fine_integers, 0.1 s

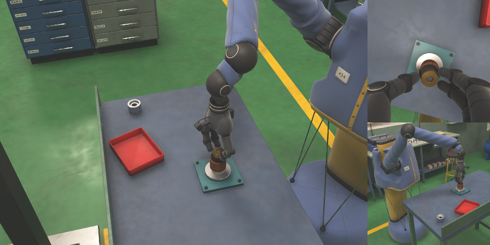R 793 -28 980, 0 0 -100, -12 -99 0, 37, tips 0 -30 175, 15 28 177, -15 30 178. Base. Camera 1359 667 1886, -40 -64 -66, -82 57 -5
79349,-2844,97977,-31345,1883,8,3681,0,-3032,17545,1517,2844,17738,-1517,2954,17773,0,0,0

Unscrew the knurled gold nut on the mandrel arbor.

79418,-2886,97892,-30228,8785,7,3941,0,-3177,17640,1517,3042,17788,-1517,2979,17767,-1,1,0
